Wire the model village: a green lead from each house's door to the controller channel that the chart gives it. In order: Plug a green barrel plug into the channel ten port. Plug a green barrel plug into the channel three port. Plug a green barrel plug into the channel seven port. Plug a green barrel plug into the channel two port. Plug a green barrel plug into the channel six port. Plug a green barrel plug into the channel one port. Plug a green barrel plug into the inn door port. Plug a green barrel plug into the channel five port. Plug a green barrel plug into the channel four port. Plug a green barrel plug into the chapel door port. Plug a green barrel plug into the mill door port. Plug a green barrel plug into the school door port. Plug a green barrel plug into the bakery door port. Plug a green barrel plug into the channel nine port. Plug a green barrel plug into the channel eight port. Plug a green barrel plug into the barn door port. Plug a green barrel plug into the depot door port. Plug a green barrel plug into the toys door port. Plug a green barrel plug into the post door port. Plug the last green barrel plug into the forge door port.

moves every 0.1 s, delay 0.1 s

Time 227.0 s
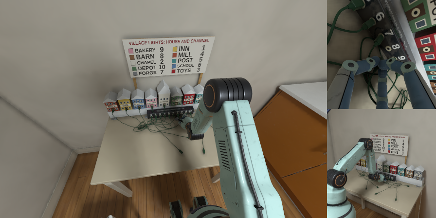C545 R542664387490549587583456534002t500488646i501501640m490508646e548549313

R499499511503500500500
R499500512503500500500
R499500511503500501500
R498500509
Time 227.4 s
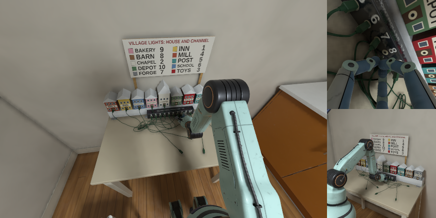C545 R541664392489545589583455533002t500488646i501501640m490509646e548551314

R499500508
R499500508
R499501508
R499500508t500514493i493496496m518486488
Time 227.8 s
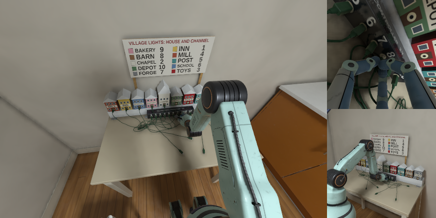C545 R541664395489545589584456532001t500488646i501501640m490509646e548552315

R498500509t500516491i491494494m520485485
R498501510t500518490i489493492m523484483
R498502510t500519489i489493491m524484482
R499502509
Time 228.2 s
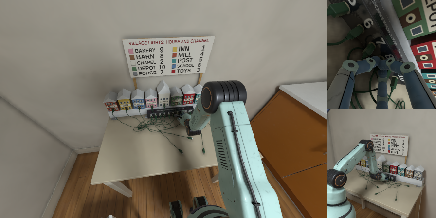C545 R540664397489545589584456532001t500489646i501501640m490508646e548553316

R499501506
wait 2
R499501503t500517490i490494493m522484484
R500500500t500509495i498498499m513490491
R500500499t500497499i510505504m499497498
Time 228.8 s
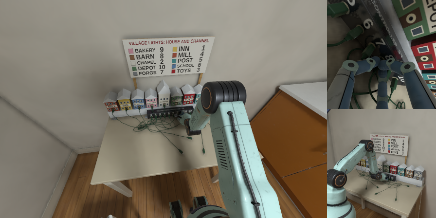C545 R540664396489545589584456532001t500489646i501501640m491509646e548552315

R500500499t500492501i516509507m492501501
Rt500492501i518510507m491501501
R500499498t500493501i510506503m491502501
R501495494499500500500t500495501i504502501
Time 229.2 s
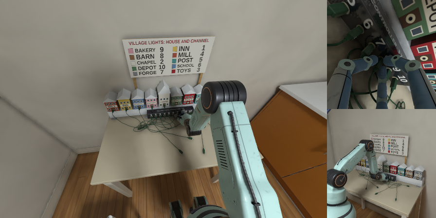C545 R540663396489544589584455532020t500481646i516509646m486509646e548552315

R504489488499501499500m494502501
R510479482499504498500t500500501
R518472479499508497500t500502500m501500500
R531470481498516495500
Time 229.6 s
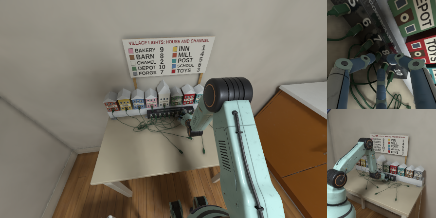C545 R544657390494546589584454529027t500478647i518510647m480511647e548543309

R543471487498523493500m503499500
R551478496497528493500
R555487505497530495500
R557495511497532498500
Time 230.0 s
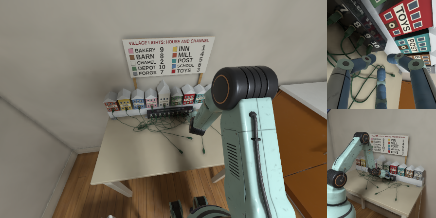C545 R564646386528548583585447502025t500480647i518510647m482510647e549535302

R556503515497532501500
R553511518497530504500
R548518519498526506500
R537523516499520506500
